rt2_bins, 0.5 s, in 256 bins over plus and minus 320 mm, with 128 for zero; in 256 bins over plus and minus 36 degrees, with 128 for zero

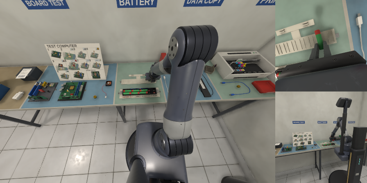R 533 97 846, 38 8 -92, 18 -98 -1, 17. Base. Head 5 58. Camera 10 160 1480, 53 5 -85, 9 -100 0

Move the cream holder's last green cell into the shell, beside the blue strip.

0 121 124 134 116 137 196 227 128 128 128 128 128
